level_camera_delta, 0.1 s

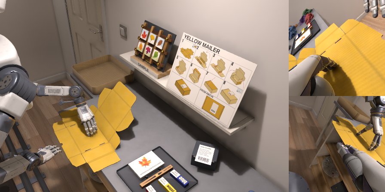R -509 1072 912, -8 99 13, 22 -11 97, 29, tips 56 104 74, 26 144 97, 5 153 102, -18 145 98, -40 123 85. L -347 1064 1172, 2 100 -1, -52 2 85, 96, tips 15 12 123, 21 -105 124, 5 -105 124, -13 -107 121, -28 -105 102. Base. Camera 1899, 0 58 81, 100 1 0

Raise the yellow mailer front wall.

R497501498500500501499t500500500i500500500m500500500r500500500l500500501 L499508501501500501500t500500501i501500501m499499501r500499499l500500500 B500500500
